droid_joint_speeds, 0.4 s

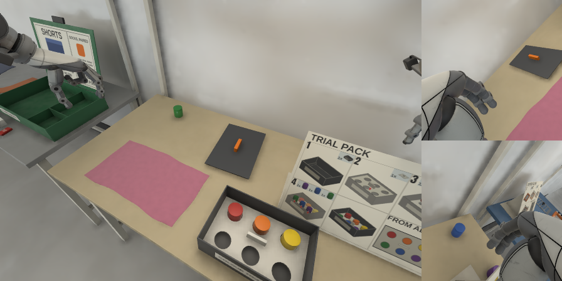R joints 106 99 -106 104 -104 99 -64, 481 -554 327, -1 1 -100, -10 -100 -1, 67, tips 12 9 134, 26 92 135, 7 93 135, -11 43 71. L joints 108 88 -103 108 118 -44 -13, 632 348 367, 0 0 -100, -71 71 0, 68, tips 12 -9 134, 26 -93 136, 6 -93 136, -11 -43 72. Torso joints 804. Base. Head -1 44. Camera 137 -3 666, 72 -2 -69, -2 -100 0

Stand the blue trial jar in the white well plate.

[-0.23, 0.05, 0.01, -0.61, -0.10, -0.44, -0.63, 0.36, 0.000, 0.000, 0.000, 0.000, 0.000, 0.000, 0.000, 0.000, 0.000, 0.000, 0.000, 0.000, 0.00, 0.00, 0.00, 0.00, 0.00, 0.00, 0.00, 0.34, 0.000, 0.000, 0.000, 0.000, 0.000, 0.000, 0.000, 0.000, 0.000, 0.000, 0.000, 0.000, 0.000, 0.000, 0.000, 0.000, 0.00, 0.00]
